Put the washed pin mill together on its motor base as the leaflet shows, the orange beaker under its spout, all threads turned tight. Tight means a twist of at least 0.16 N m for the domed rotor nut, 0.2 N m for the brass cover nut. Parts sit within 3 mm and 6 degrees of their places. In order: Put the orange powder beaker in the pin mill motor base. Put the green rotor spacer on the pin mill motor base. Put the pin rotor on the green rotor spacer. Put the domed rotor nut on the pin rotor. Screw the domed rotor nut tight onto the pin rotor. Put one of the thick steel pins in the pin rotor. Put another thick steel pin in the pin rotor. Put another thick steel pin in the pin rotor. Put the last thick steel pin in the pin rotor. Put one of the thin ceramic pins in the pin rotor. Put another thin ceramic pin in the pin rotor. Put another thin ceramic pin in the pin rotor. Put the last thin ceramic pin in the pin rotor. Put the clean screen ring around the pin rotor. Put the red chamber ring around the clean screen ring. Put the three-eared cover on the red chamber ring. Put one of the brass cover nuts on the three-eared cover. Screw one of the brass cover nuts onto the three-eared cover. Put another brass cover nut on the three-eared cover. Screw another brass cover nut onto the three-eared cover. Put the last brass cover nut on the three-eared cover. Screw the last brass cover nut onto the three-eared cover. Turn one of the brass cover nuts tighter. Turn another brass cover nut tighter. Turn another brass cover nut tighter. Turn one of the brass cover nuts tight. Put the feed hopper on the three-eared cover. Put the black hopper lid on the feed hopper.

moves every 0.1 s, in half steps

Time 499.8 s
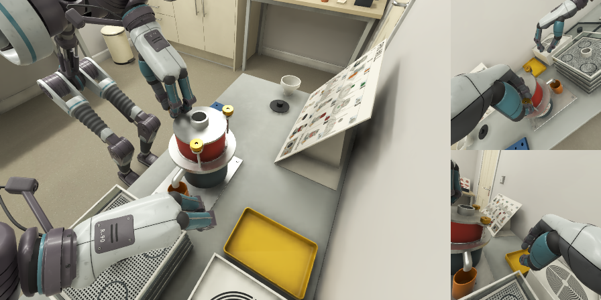C550 R481590284536587533589458516015t521540653i530576654m506575654e333544290 L466579349501600500426501567014t526460653i533426654m508426654e498520471

L502500499499564503500
L502500499498564501500
L502500499498564501500
L501500497499564503500t497465485i497517493
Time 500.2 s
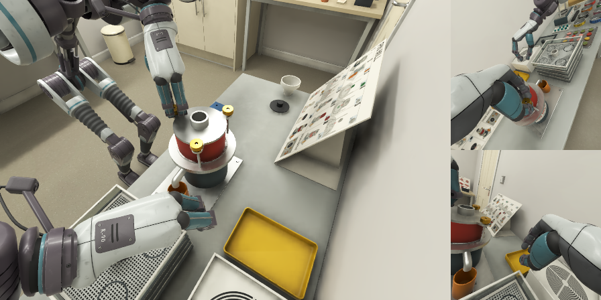C550 R482590284536587533589458516015t521540653i530576654m506575654e333544290 L466579350501600500463501593013t525460653i533425654m508426654e503528480

L501500497501564502500
L501500497500562500500
L501500497498562501500
L499500498499564503500t496464485
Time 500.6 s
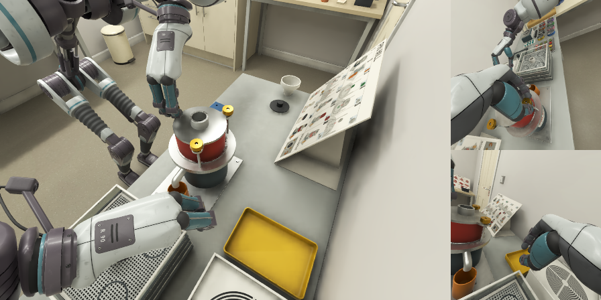C550 R481590284536587533589458516015t521540653i530576654m506575654e333544290 L466578350501600499507500600013t525460653i534425654m508426654e505538483

L498500496501564502500
L498500496500564500500
L499500498500564500500
L499500498501564502500
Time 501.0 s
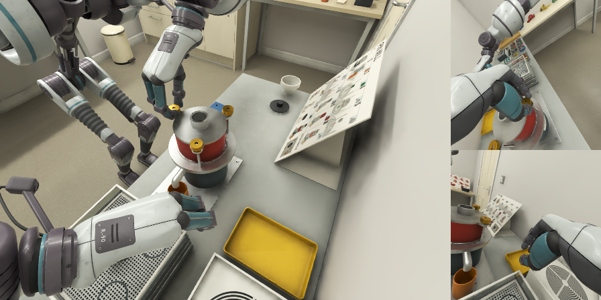C550 R482590284536588533589458516015t521540653i530576654m506575654e333544290 L467578350501600499545501589014t522460653i534425654m508426654e505548479

L498500496501564502500
L498500496501564502500
L497500497500562500500
L497500497500560500500
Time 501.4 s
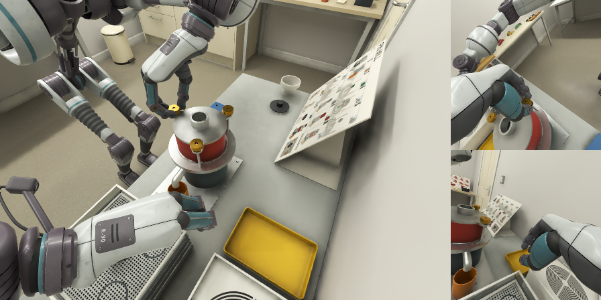C550 R482590283536588533589458516015t521540653i530576654m506575654e333544290 L467578350500600498583501556014t522460653i534425654m508426654e503555468

L497500499500544500500
L497500499502522499500
hold
hold
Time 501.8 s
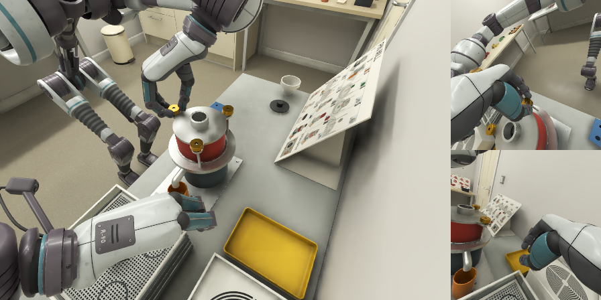C550 R482590283536587533589458516015t521540653i530576654m506575654e333544290 L467579350500600498592501539014t522460653i534425654m508426654e501556462

Lt499467487m500514493
L497500499500498500500t498483495i499508498m500507497
L497500499500496500500t501500500i500500501m500501500e502492504
L497500499500496500500t500500499i500499500m500499500
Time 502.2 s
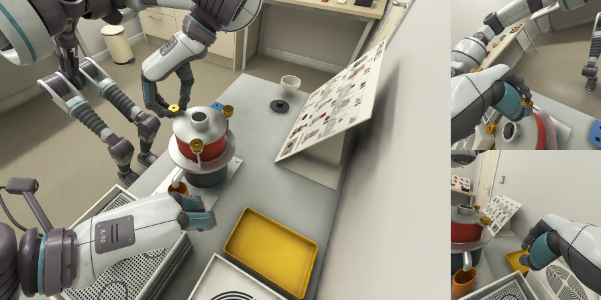C550 R482590283536587533589458516015t521540653i530576654m506575654e333544290 L467578349500600499591501541017t522462653i534424655m508426654e501556463

L497500499500494500500t500500499
L500500500500494500500i500499499m500499499
L500500500500494500500t500499500i500498500m500498500
L498500501500494500500t500504500i500494500m500494500
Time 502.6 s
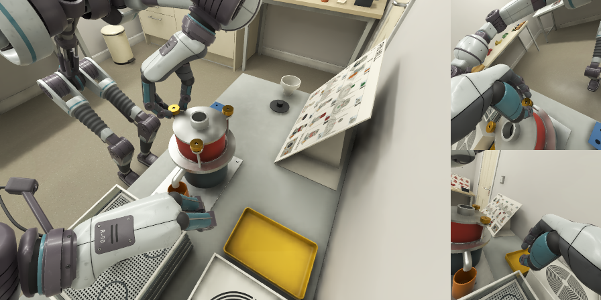C550 R481590283536587533589458516015t521540653i530576654m506575654e333544290 L467579349500600499589501545020t522464653i534422654m508423654e502555464

L498498501501492502500t499508500i499489500m501489500
L500498500500492500500t499508500i500492500m501491500
L502500499500494500500t500504500i500497500
L500500500500494500500t500500501
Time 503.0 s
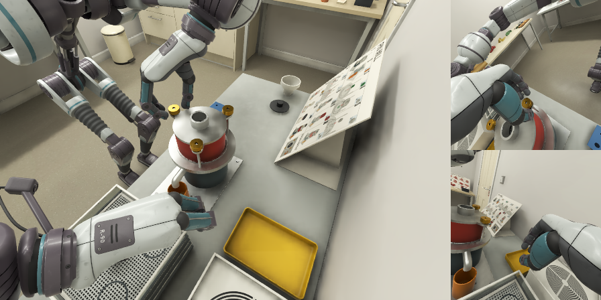C550 R481590283536587533589458516015t521540653i530576654m506575654e333544290 L466578349500600499587501549037t521471653i534414654m509414654e502555465

L500500500498494501500t500499500
L500500500m500500501
hold
hold
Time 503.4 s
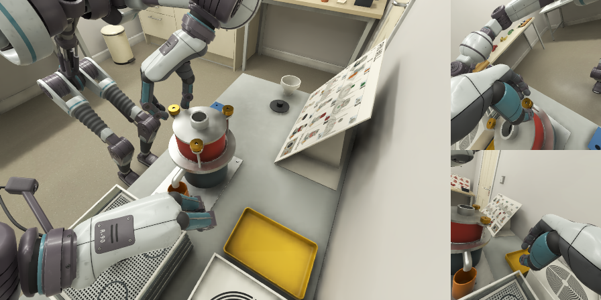C550 R481590283536587533589458516015t521540653i530576654m506575654e333544290 L466578349499600498586501551036t521470653i534414654m509413655e503556466

L500500500502488499500
L502500499504472498500
L501498502504446498500e512474549
L501498502500426500500
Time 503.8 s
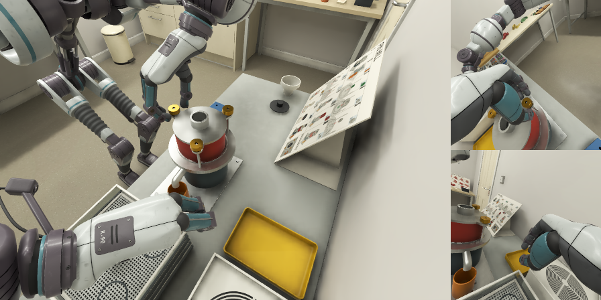C550 R482590283536587533589458516015t521540653i530576654m506575654e333544290 L467579349500600501574499568036t521470653i534414654m509413655e504553471

L499498503498416501500e513456566
L498500501498416501500
L498500501497418499500e502440540
L497500499497420499500
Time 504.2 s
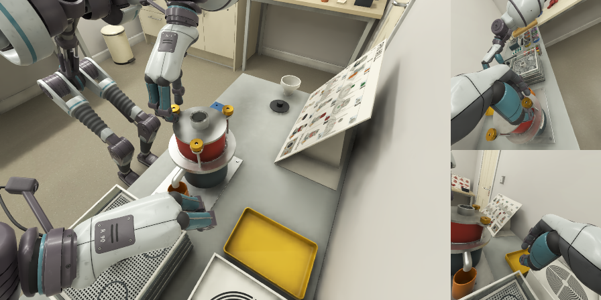C550 R482590283536587533589458516015t521540653i530576654m506575654e333544290 L467579350500600501515499599036t521470653i534414654m509413655e505542482

L498500501497418499500e496472502
L498498501499418498500
L497500499499416498500
L498498496499414498500
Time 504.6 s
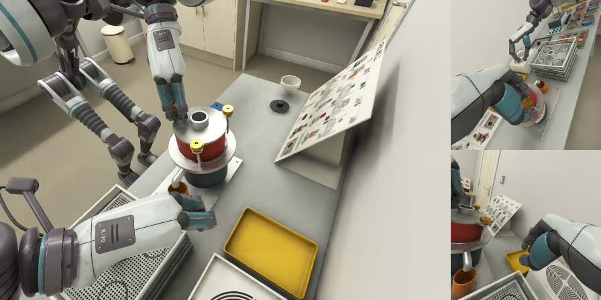C550 R482590284536587533589458516015t521540653i530576654m506575654e333544290 L466579350500600500456500590036t521470653i534414654m509413655e504536480

L497500497499422498500
L499498498501440497500i500499500m500501499
L500500500501466497500t500497500i500502500m500504499
Lt500496500i500503500m500505500
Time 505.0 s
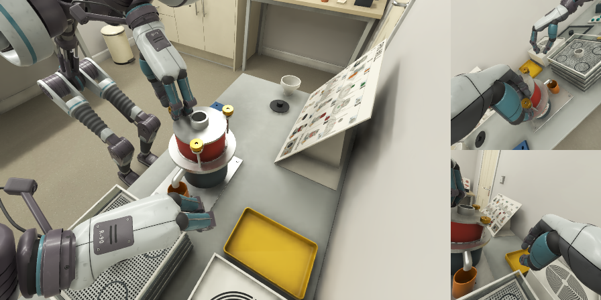C550 R481590283536587533589458516015t521540653i530576654m506575654e333544290 L466578349500600499427500569033t521469653i534415654m509416654e501530471

L503500501502502499500t500496500
L500500500502506499500t500496500i500503500m500504500
L500500500500506500500t500497500i500503500m500505500
L500500500500506500500t500497500i500503500
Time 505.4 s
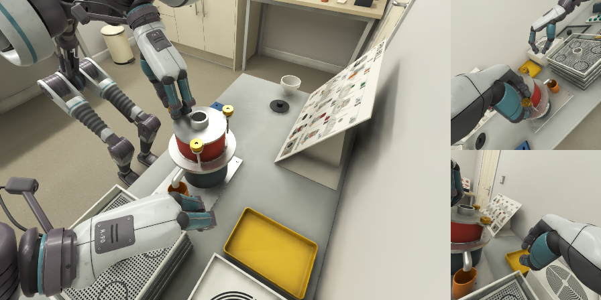C550 R482590283536587533589458516015t521540653i530576654m506575654e333544290 L466578349500600500429500571024t522465653i534419654m509421654e501531471

L500500500500506500500t500497500i500504500m500504500
L500500500t500501500m500499500
Li500504500
Li500504501
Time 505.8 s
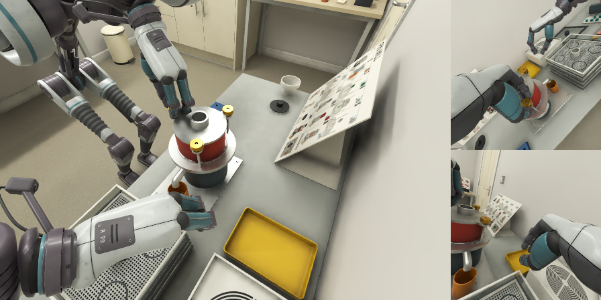C550 R482590283536587533589458516015t521540653i530576654m506575654e333544290 L466578349500600500431500573022t521465653i534423654m509421655e501531471

Lt500498500i500499500m500501500
L500500500500506500500t501487497i499504498m500507498
L501500502500518500500t502482495i498507497m500509496
L501500502500536500500i499507498m500508497
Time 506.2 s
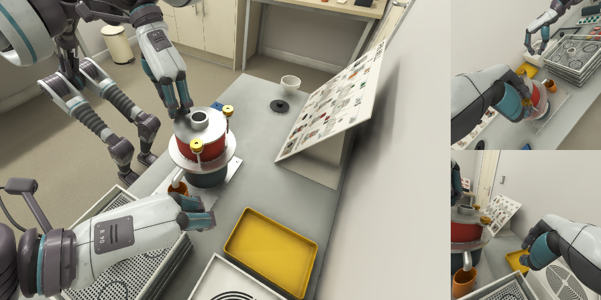C550 R481590283536587533589458516015t521540653i530576654m506575654e333544290 L466578349501600500438500578018t523462653i533424654m509424654e502532473

L500500500500550500500t501481494i499508497m500509496
L502500499498560501500t500478493i499510497m499510496
L500498500499562503500t500477492m499511495
L499498498499562503500t500475491i498511496
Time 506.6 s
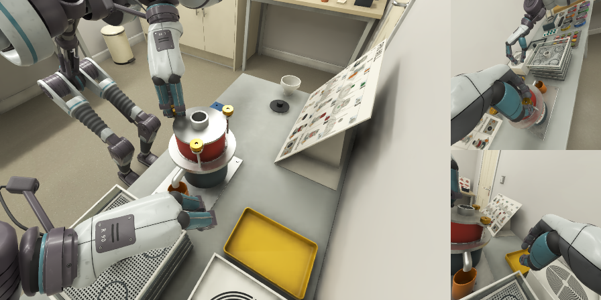C550 R482590284536587533589458516015t521540653i530576654m506575654e333544290 L466579350501600500476500597014t525460652i534424654m508426653e505539480

L498500496500562500500t499473490i497514495m500511495
L499498498500564500500t499469488i497515494m500513494
L499498498501564502500t499468487i497516494
L497498497499564503500t497468486
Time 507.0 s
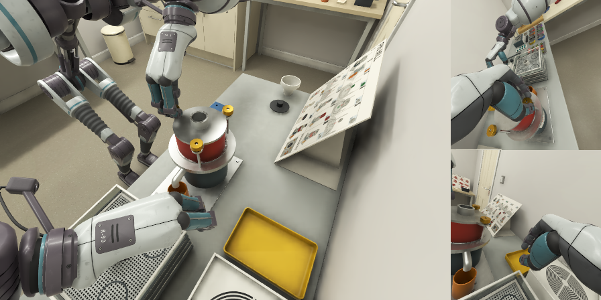C550 R482590283536588533589458516015t521540653i530576654m506575654e333544290 L467579350501600500515500599013t529459652i534424654m507428653e506547481

L495500498499562503500t494469487
L494498501501554502500t490469486i497519493m501509495
L497498499500494500500
Lt485471487i497521492m501507496
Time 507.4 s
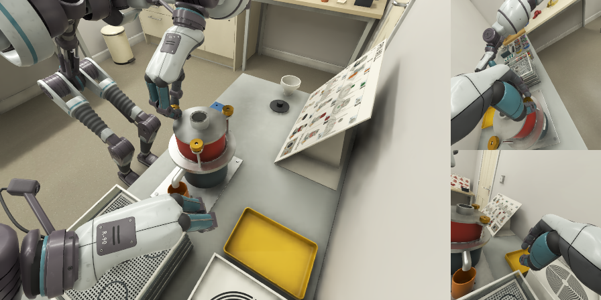C550 R482590283536587533589458516015t521540653i530576654m506575654e333544290 L467579349500600499534501594012t533458652i533422654m508430652e506553479

L494498502499486498500
Lt485470487i497520493
hold
Lt490476491i498516495m500506497
L497498499500500500500t494491497i499506498m500503499
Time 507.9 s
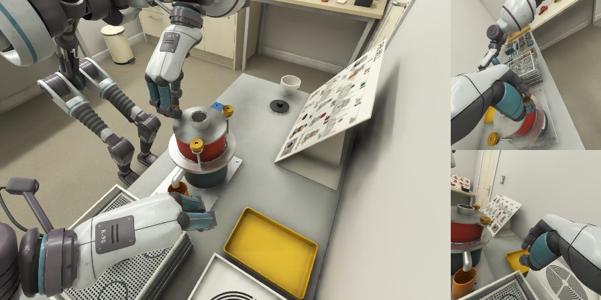C550 R482590283536587533589458516015t521540653i530576654m506575654e333544290 L467579350501600499532501595012t532458652i534422654m507429652e506552480

L497498499500498500500t500501500i499500500m501500500
L497500499500496500500i500499500m500499500
L496500500500494500500t499500500
L496500502500494500500t499500500i500499500m500498500
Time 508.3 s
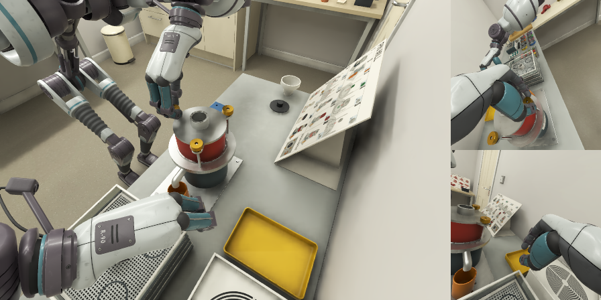C550 R482590283536587533589458516015t521540653i530576654m506575654e333544290 L467579349500600499529501596016t533461652i534420655m507428653e506551480

L496500502502494499500t499501500i500497500m500497500
L498500501502494499500t496506500i500494500m501490500
L497500499500494500500t491510501i500493500m502486501
L500500500500492500500t491508501i500496500m502488501
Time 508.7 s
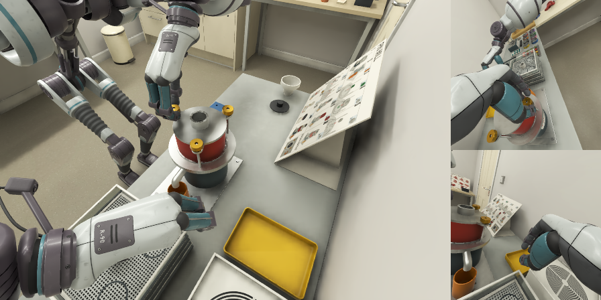C550 R481590283536587533589458516015t521540653i530576654m506575654e333544290 L467579349501600499525500597026t530464652i534416655m508421653e506550480

L500500500500492500500t494504501i500499500m501496501
L500500500500494500500t497501500
L500500500500494500500t498500500e501488506
Le501488506
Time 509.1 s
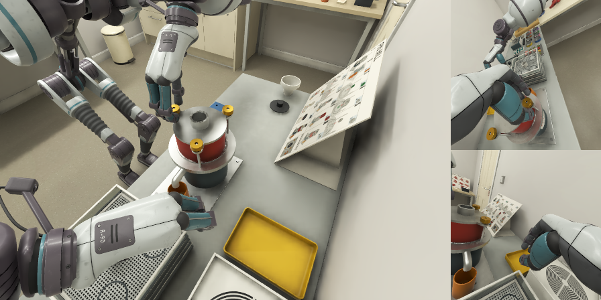C550 R482590283536587533589458516015t521540653i530576654m506575654e333544290 L467579349501600499520501598036t522470653i534414655m509414654e506549481

hold
hold
L500500500
L500498500
L500488500
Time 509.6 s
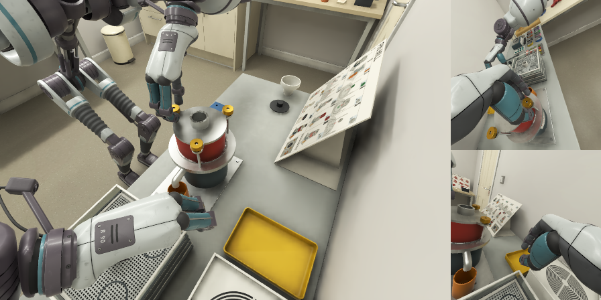C550 R482590283536587533589458516015t521540653i530576654m506575654e333544290 L467578349501600499519500598036t522471653i534414655m509414654e506548481

L500474500500498500500t500501500i500499500m500499500
L501460497500494500500
L502454495500488500500
L504458490500478500500
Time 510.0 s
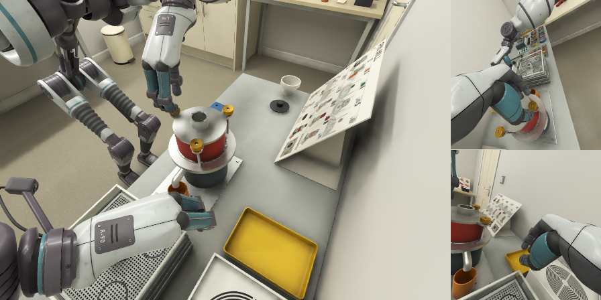C550 R482590283536587533589458516015t521540653i530576654m506575654e333544290 L467570349501600499513501599038t522471653i534413655m509413654e505544480

L505466487500468500500
L507474486500464500500e492456491
L508478483500462500500
L510480483500462500500
